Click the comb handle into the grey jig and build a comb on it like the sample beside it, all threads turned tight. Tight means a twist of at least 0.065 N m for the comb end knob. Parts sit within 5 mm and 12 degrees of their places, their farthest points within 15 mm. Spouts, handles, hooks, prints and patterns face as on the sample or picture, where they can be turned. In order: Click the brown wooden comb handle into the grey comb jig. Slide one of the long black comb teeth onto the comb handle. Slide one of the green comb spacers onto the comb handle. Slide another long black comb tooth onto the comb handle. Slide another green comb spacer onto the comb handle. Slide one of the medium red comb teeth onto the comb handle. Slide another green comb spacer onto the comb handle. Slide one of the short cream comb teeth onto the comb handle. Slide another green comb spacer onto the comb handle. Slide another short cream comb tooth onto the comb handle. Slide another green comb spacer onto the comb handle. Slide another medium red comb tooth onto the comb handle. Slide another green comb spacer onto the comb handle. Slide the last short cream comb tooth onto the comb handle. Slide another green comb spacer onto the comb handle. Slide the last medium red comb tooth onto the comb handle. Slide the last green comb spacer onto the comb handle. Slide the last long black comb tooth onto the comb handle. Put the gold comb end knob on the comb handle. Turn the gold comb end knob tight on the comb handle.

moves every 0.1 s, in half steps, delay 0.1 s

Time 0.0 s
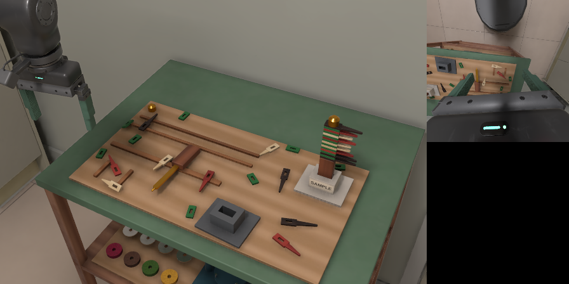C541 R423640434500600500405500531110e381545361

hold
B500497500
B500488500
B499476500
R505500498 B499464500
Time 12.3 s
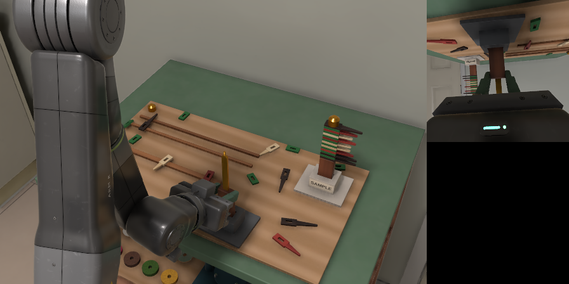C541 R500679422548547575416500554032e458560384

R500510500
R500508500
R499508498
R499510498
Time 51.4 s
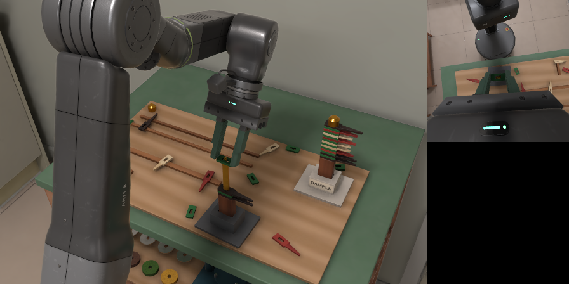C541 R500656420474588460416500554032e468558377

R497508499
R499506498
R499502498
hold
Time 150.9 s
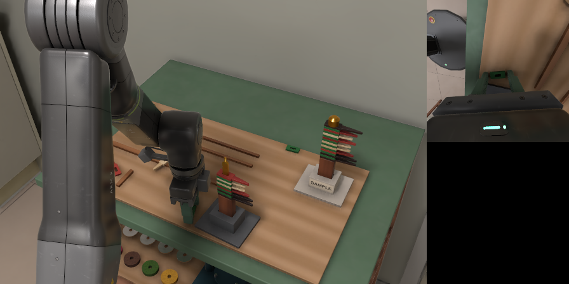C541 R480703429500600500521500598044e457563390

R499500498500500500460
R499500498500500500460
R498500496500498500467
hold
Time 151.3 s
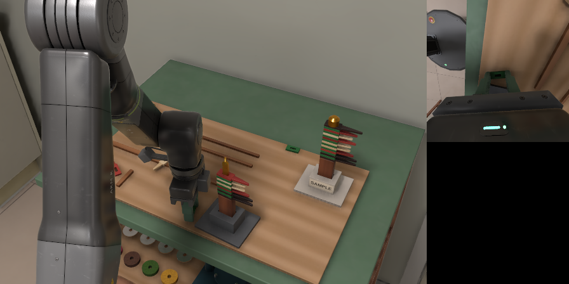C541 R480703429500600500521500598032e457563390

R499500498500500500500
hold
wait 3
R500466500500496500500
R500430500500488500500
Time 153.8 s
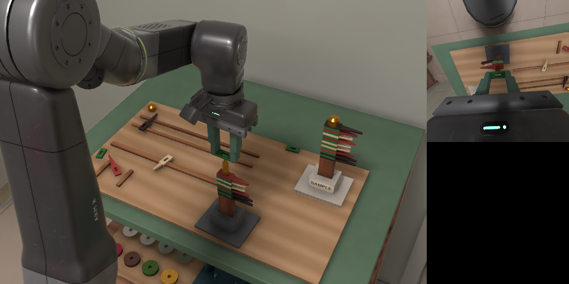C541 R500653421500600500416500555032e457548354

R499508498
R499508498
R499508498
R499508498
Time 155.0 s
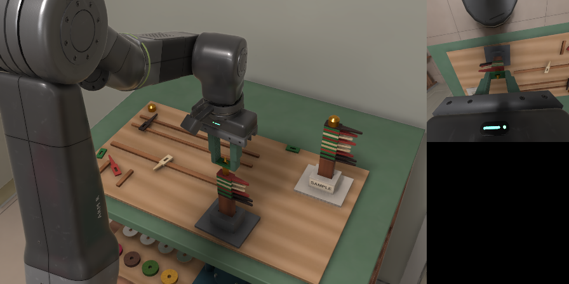C541 R500658421500600500416500555032e458549357

R499514498
R499528498
R499530498
R499522498500498500510
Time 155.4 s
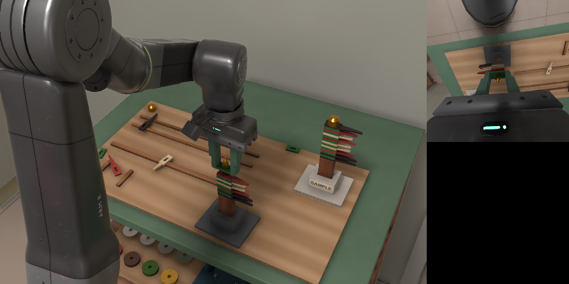C541 R500663421500600500416500555032e459549360

R499512498500498500509
hold
hold
hold
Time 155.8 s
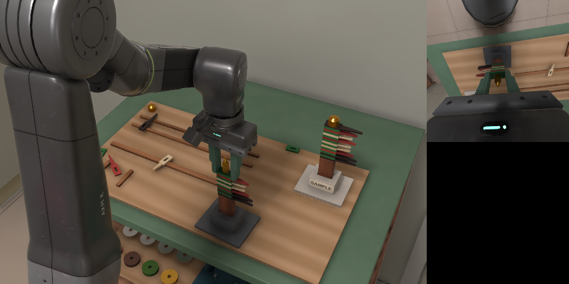C541 R500665421500600500416500554042e459550361

hold
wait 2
R498468501
R501440506
R508448533496502502500
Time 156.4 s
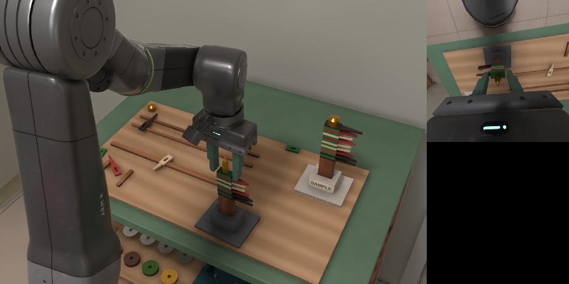C541 R500660422500600500416500554041e458549357

R517476567492504506500
R515512592485506511500
R504540601482506513486
R478556598480506514500
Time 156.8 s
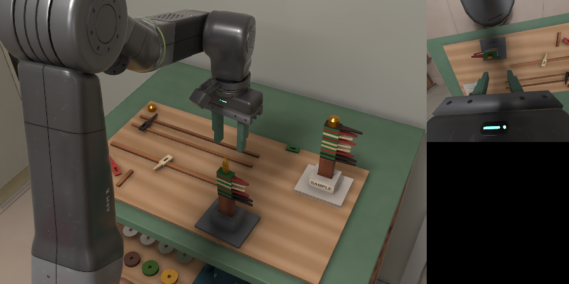C541 R503658437494599492418500557041e465557377

R452558588482506513500
R429556571482506513500
R413556559482508515500
R405556552483508516500
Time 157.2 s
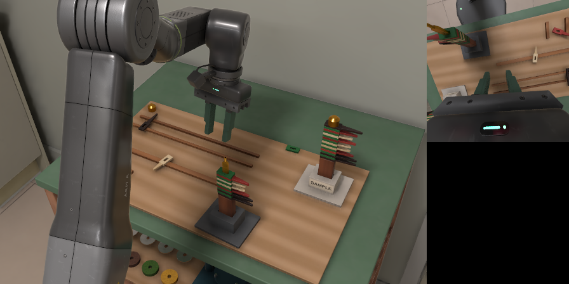C541 R491671456483596477420501561027e465571399

R402554546483506516500
R405556543484506514500
R412562539488506512500
R439560530
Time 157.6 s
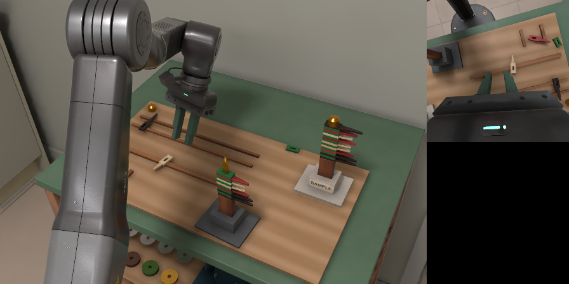C541 R470684467472590466424501564027e459584413

R467548515499500503500
R488526503
R498508501
hold
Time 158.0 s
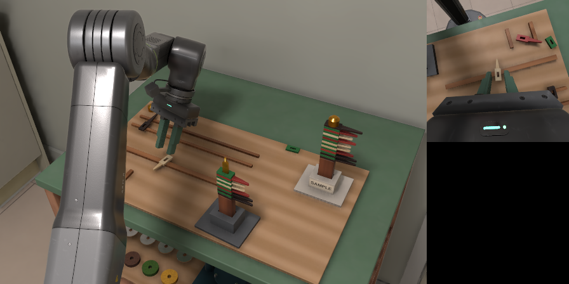C541 R463693470470588464424500565027e457589417

hold
R501498497
hold
hold
R503498497
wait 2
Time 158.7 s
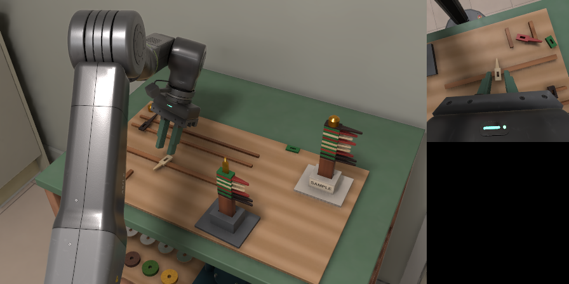C541 R464693470470589465424500565027e457588417

hold
R499514498
R499530498
R502532499
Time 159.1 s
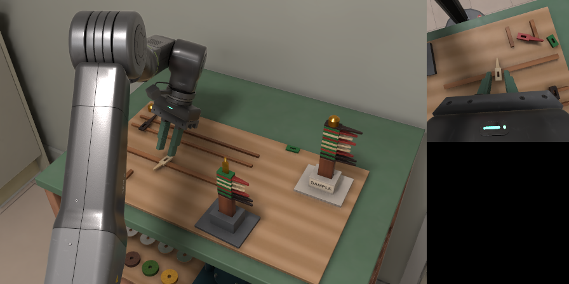C541 R464696470470588465424500565027e458590418

R502524499
R501512497500502500500
hold
R499498498500500500500
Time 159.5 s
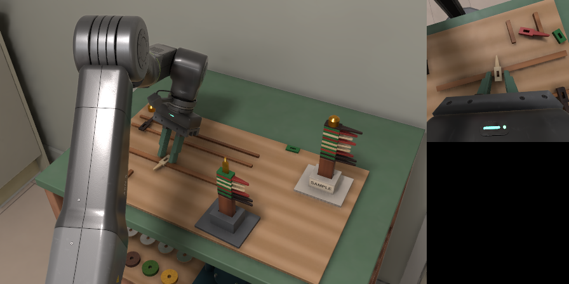C541 R464699470469588465424500565027e458592419

R499498498500500500473
hold
hold
hold
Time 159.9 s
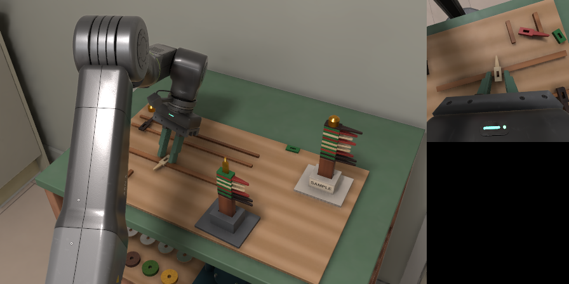C541 R464699470469588465424500565024e458592419

hold
hold
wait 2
R504470494500498500500
R510438484500492500500
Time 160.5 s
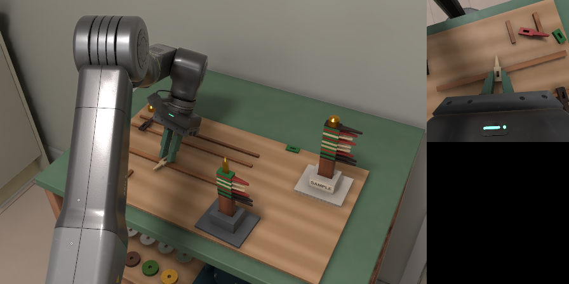C541 R464699470469588464424500565016e458591419

R525418463500470500500
R538414443500446500500
R544416436500430500500
R546420436500424500500
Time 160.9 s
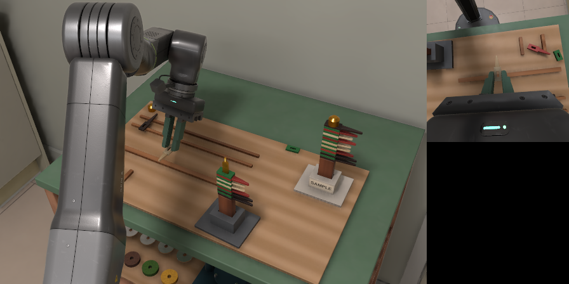C541 R470681461481589458409499541016e456579409

R546424436497420499500
R546424437497420499500
R547422439499420498500
R549424438500420500500
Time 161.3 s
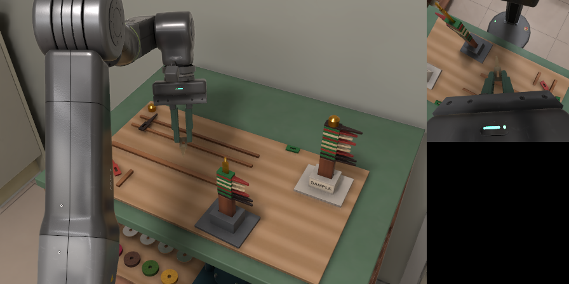C541 R480665448508588454402500483016e453566394

R548430437500420500500
R550440436499422498500
R552460430499430498500
R553482428499442498500
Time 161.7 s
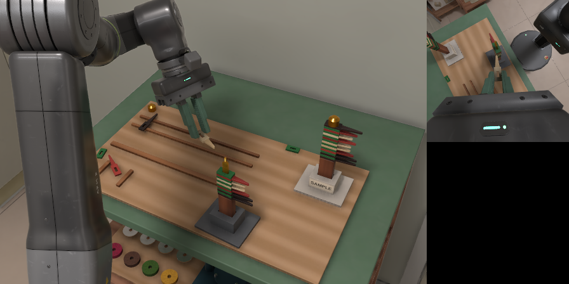C541 R491651434533588467428500430016e451553373

R544500436500466500500
R531512451500486500500
R517512475
R505504491
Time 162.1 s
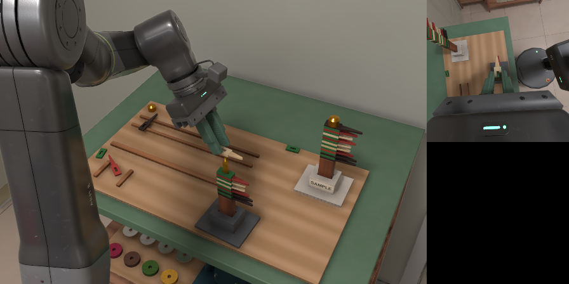C541 R500651421539588475446500416016e452550363

hold
hold
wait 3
R498500501
hold
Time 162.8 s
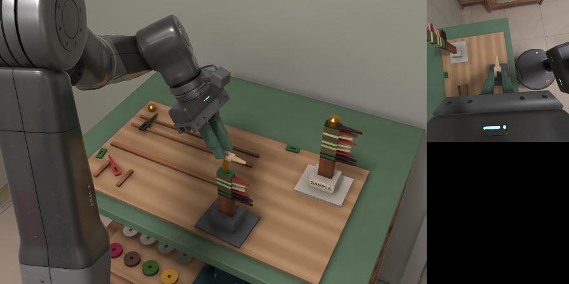C541 R500651421539588474446500416016e452550364

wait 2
R499500498
R499502498
R501504497
R501506497
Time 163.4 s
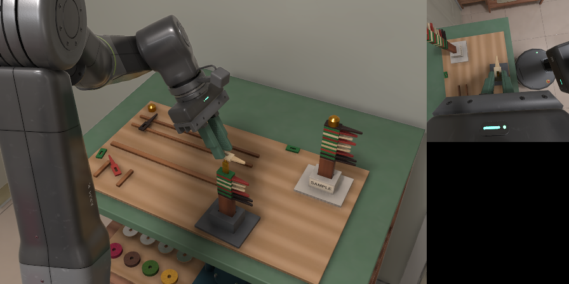C541 R500652422539588474446500416016e452550364

R499508498
R499508498
R499508498
R499508498
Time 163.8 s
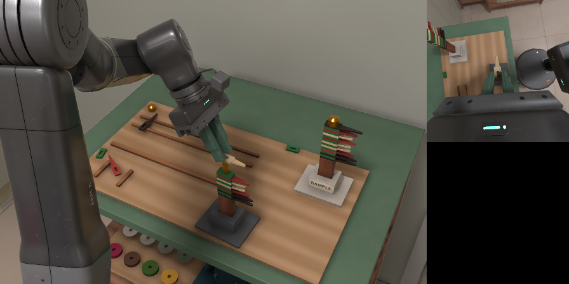C541 R500654421539588474446500416016e452551365

R499508498
R499508498
R500508500
R500508500
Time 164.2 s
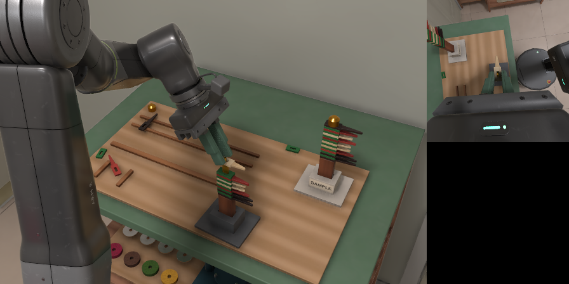C541 R500656421539588474446500416016e452551366

R501506497
hold
hold
hold
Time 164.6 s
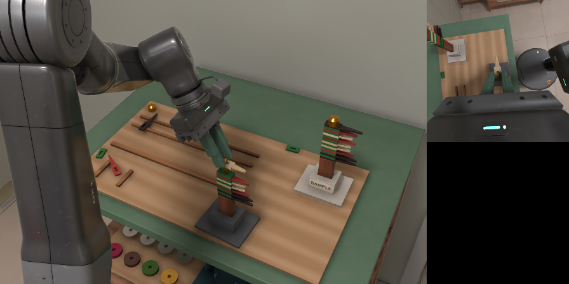C541 R500657421539588474446500416016e453551367

R499518498
R499534498500500500510
R499526498500500500509
R499508498
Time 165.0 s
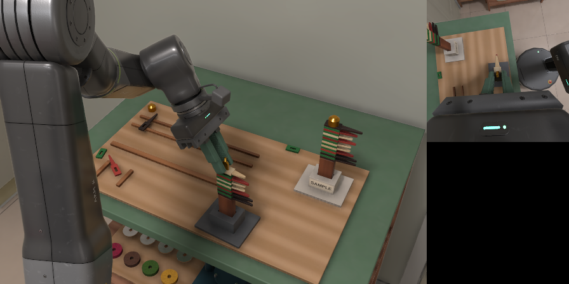C541 R500662421539588474446500416016e453552370

hold
hold
hold
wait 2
R490472507
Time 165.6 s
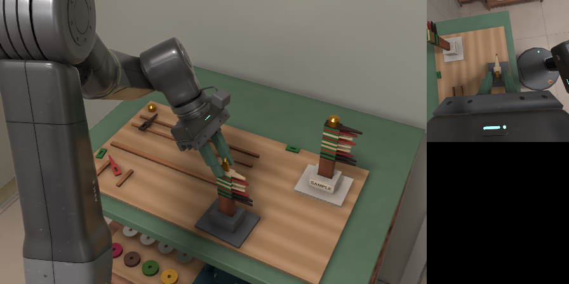C541 R500662421539588474446500416025e453552370

R477444517500500500503
R462430532
R463434550500498500500
R504480562500496500500
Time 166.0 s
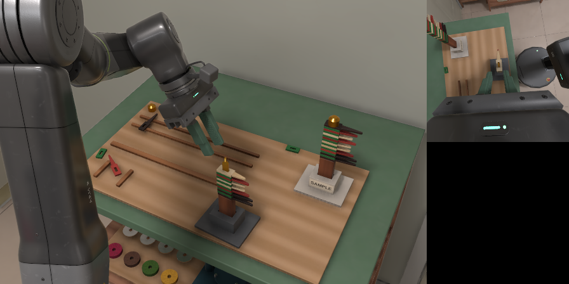C541 R493649429540588475446500416025e450551367

R553534568500494500503
R578560570500494500500
R580564569500494500500
R579562568502494499500
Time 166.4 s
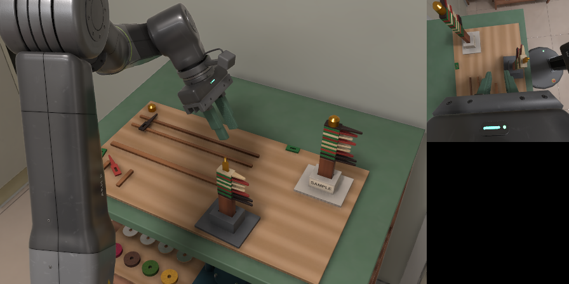C541 R507659444540588476450499413028e456560385

R579562568502494499500
R579562568502492499500
R580562569502492499500
R579562568502494499500
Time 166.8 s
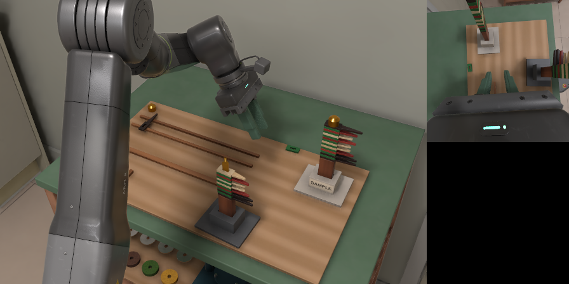C541 R524672460541588478454499411028e466573402

R578564566502494499500
R573566564502494499500
R566568558502494499500
R549564541
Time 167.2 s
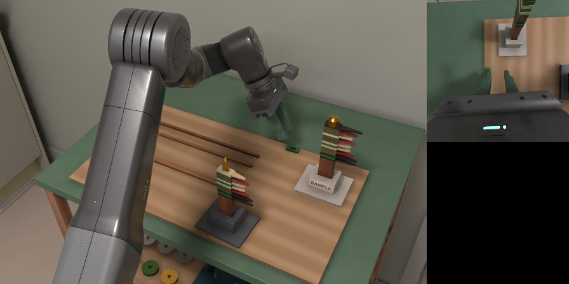C541 R541689475542588480458499409028e476592415

R528552523
R510528508
hold
hold
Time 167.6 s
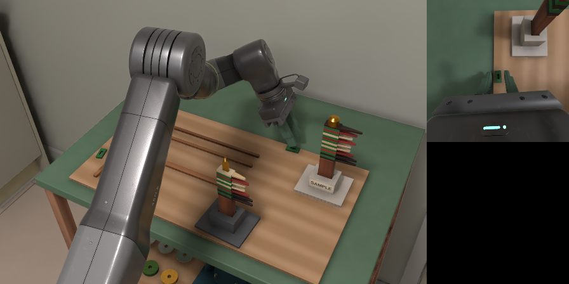C541 R544694477542588480458500409028e479598419

hold
R499500498
R501508497
R501524497500502500500
R500532500
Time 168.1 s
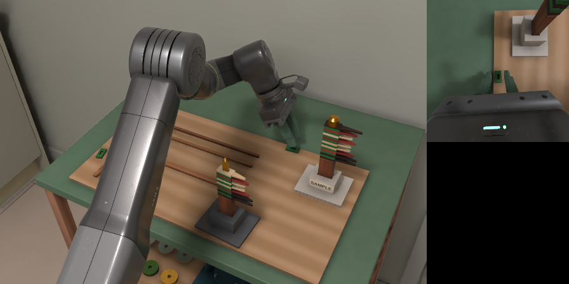C541 R544696477542588480458500409028e479600419

R500528500
R499518498
hold
hold
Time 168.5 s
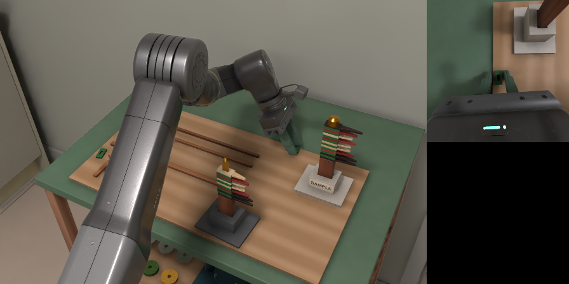C541 R544701477542588480458500409028e480602421

R499500498500500500472
hold
hold
hold
hold
